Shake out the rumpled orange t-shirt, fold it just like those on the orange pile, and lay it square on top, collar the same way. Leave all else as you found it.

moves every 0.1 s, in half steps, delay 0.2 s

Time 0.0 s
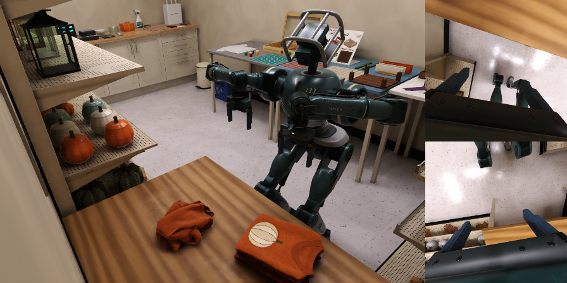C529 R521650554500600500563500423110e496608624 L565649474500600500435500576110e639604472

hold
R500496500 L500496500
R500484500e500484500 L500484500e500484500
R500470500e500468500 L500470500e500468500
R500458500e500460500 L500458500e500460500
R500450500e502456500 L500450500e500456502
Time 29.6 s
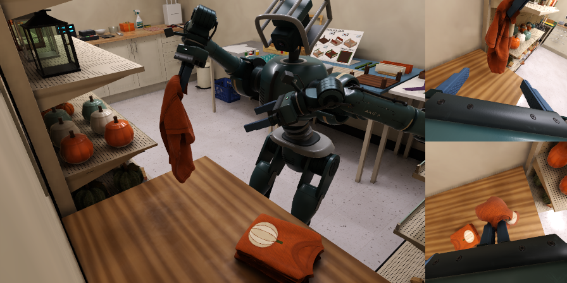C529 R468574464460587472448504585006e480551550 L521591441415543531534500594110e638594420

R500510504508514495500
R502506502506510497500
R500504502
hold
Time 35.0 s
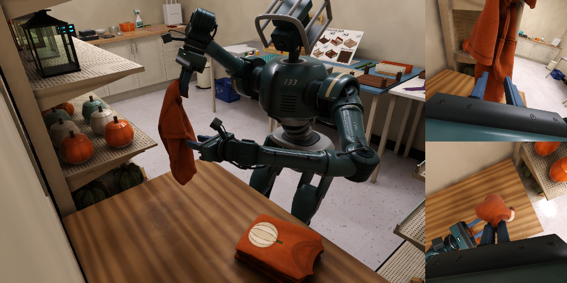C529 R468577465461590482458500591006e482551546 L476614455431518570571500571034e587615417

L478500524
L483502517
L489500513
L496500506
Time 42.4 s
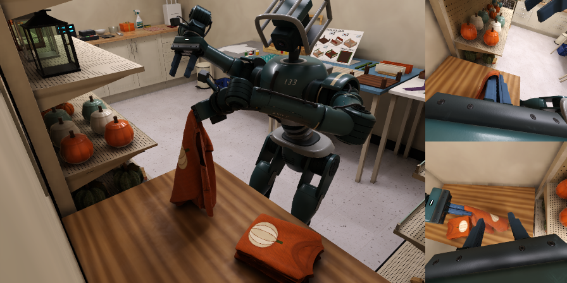C529 R467570487467568435412504548050e466562589 L481591454443555561573500568002e583585418

R497514534487474509500 L513486491491502491500
R500520530487474509500 L510480495491502491500
R502532524485476507500 L508468497493500493500
R504546518482476503500 L508456499494500496500
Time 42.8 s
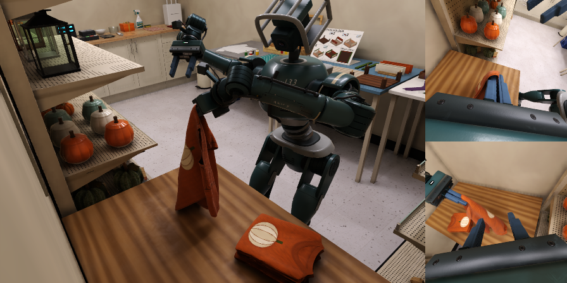C529 R466573494477559423404501530050e464573603 L483588452448563558574500567002e581580419

R507558513482476503500 L506446500494500496500
R509564511482478503500 L504442504494500496500e488460521
R511570509480478500500 L504438502496500496500e488456525
R511568509480478500500 L506438502496500498500
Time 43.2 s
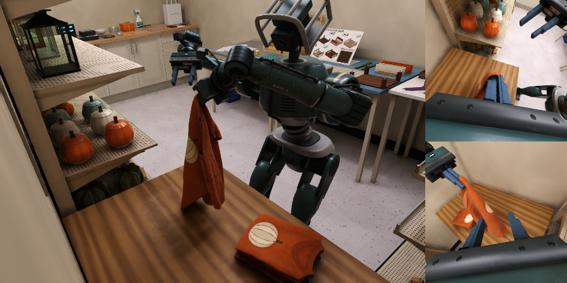C529 R468585498490547412401501512050e466587616 L484576452451568555574500567002e579573423

R509564509482478501500 L506444502496500498500
R507554507484480501500 L504452502496500498500
R506540504488486501500 L502462502498500498500
R504526504492492501500 L502476502498500498500
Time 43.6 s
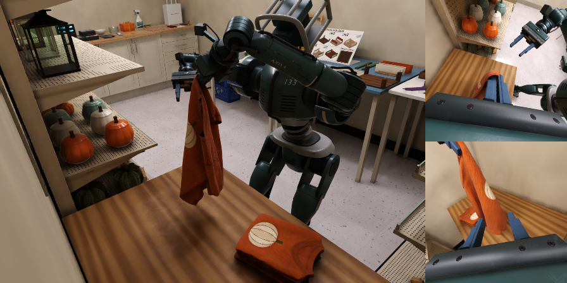C529 R470598499503535406400501497050e470596625 L486565453452570553574500567002e575565428

R502512502 L502490500
L500498500
hold
R500500500
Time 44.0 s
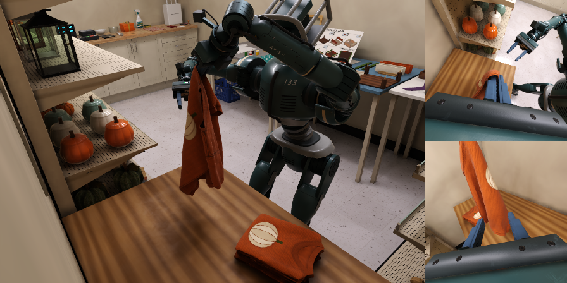C529 R470603500508530405400500492050e472598626 L486560453453571552574500567002e574563430

hold
hold
hold
hold
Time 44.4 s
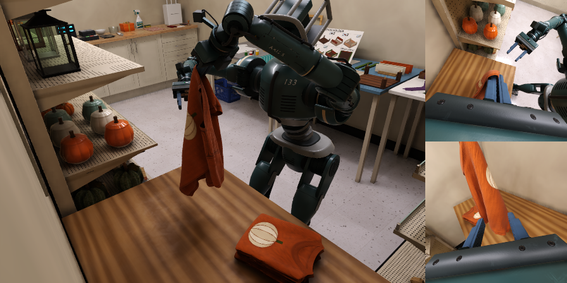C529 R470603500508530405400500492050e472598626 L486561453453571552574500567002e574563430

hold
hold
hold
hold
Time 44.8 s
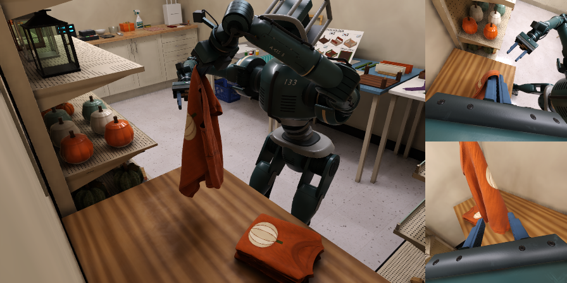C529 R470603500508530405400500492050e472598626 L486561453453571552574500567002e574563430

hold
hold
hold
L500500498496504500500
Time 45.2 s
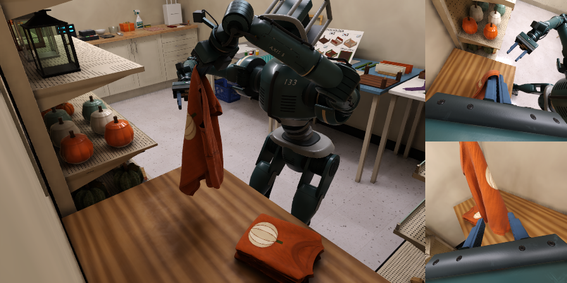C529 R470603500508530405400500492050e472598626 L486561453453571552574500567002e574563430

L500502498490506499500
L498502498482506497500
L498502496478510496500
L498504496474512496500
